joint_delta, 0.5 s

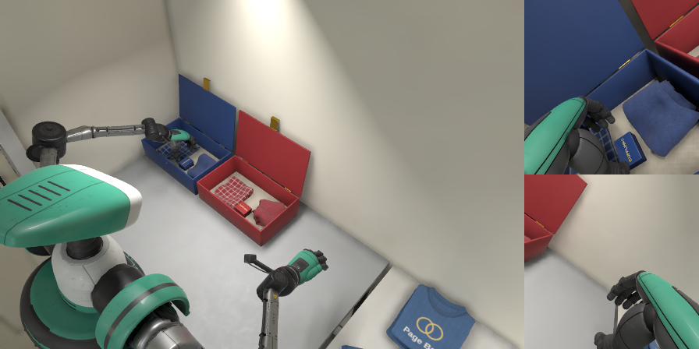R joints 34 104 -39 137 32 -39 76, 475 -319 172, 34 0 -94, 94 0 34, 51, tips 15 14 125, 21 79 126, 4 79 125, -12 79 121, -28 81 110. L joints 109 67 -119 87 76 -34 29, 606 401 77, 4 0 -100, -100 1 -4, 60, tips 15 -9 125, 21 -85 126, 4 -84 125, -12 -85 122, -27 -87 109. Torso joints 226. Base. Camera -43 -644 1205, 50 47 -73, 68 -73 -1

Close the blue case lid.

R500500500500500500500499t500500499i500500500r500500500l500500500 L533589543599360526583501t500500500i500500500m500500500r500499500l500500500 B500500500
